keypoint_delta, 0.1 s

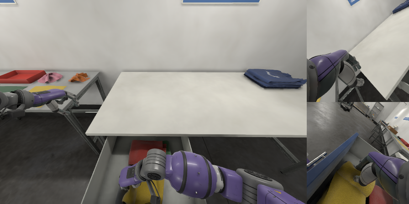R -90 559 105, 3 100 -1, -100 3 0, 6, tips 17 39 123, 23 60 125, 6 59 124, -10 43 56. L -378 325 341, 9 97 24, -33 26 -91, 32, tips 15 -23 124, 23 -70 126, 6 -71 125, -10 -40 66. Base. Head 0 40. Camera 1289, 0 65 76, 100 0 0

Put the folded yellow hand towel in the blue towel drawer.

R491512500494500500506500500t500518493i498489496m500491496r500499500 L500500500499501496502499505t500500500i500500500m500500500r500500499 B500500500
